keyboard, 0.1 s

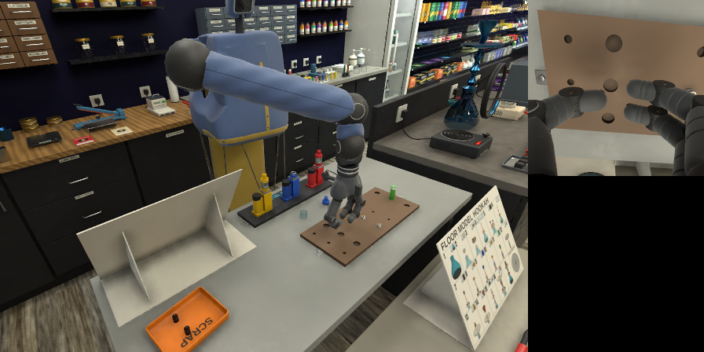R 219 584 742, 0 100 0, 76 0 65, 19, tips 0 -22 158, 15 21 160, -15 20 160. Base. Camera 640, -3 48 88, 100 5 0

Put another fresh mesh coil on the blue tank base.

> d19 w13 x1
